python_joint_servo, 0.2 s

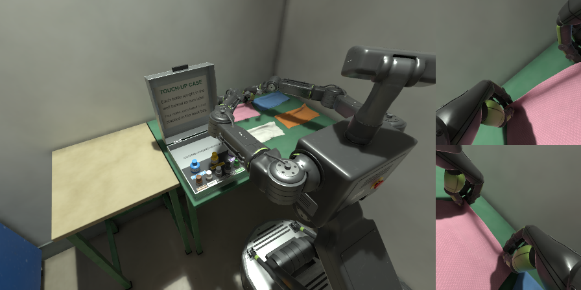R joints 79 27 -81 58 69 -38 15, 723 -143 826, 22 11 -97, 91 35 24, 0, tips 15 44 122, 21 57 124, 4 61 124, -13 57 122, -28 59 109. L joints 88 6 -99 53 45 -56 68, 722 41 826, 24 8 -97, -97 -4 -24, 0, tips 16 -45 122, 21 -59 124, 5 -58 124, -12 -56 122, -28 -58 109. Torso joints 295. Base. Camera -174 530 1497, 65 -34 -68, -47 -88 -1
right.servo_j([1.382, 0.475, -1.406, 1.021, 1.206, -0.667, 0.264])
right.gripper.move(0.000)
right.move_thumb(0.015, 0.044, 0.122)
right.move_index(0.021, 0.057, 0.124)
right.move_middle(0.004, 0.061, 0.124)
right.move_ring(-0.013, 0.057, 0.122)
right.move_little(-0.028, 0.059, 0.109)
left.servo_j([1.532, 0.109, -1.736, 0.926, 0.792, -0.973, 1.182])
left.gripper.move(0.000)
left.move_thumb(0.016, -0.045, 0.122)
left.move_index(0.021, -0.059, 0.124)
left.move_middle(0.005, -0.058, 0.124)
left.move_ring(-0.012, -0.056, 0.122)
left.move_little(-0.028, -0.058, 0.109)
torso.move(0.295)
base.move(0.000, 0.000, 0.000)

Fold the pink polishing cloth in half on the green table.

right.servo_j([1.381, 0.472, -1.403, 1.018, 1.201, -0.656, 0.265])
right.gripper.move(0.001)
right.move_thumb(0.016, 0.042, 0.123)
left.servo_j([1.532, 0.107, -1.738, 0.923, 0.777, -0.967, 1.192])
left.gripper.move(0.008)
left.move_thumb(0.015, -0.034, 0.124)
left.move_index(0.021, -0.061, 0.125)
left.move_middle(0.004, -0.062, 0.125)
left.move_ring(-0.012, -0.062, 0.122)
left.move_little(-0.028, -0.064, 0.109)
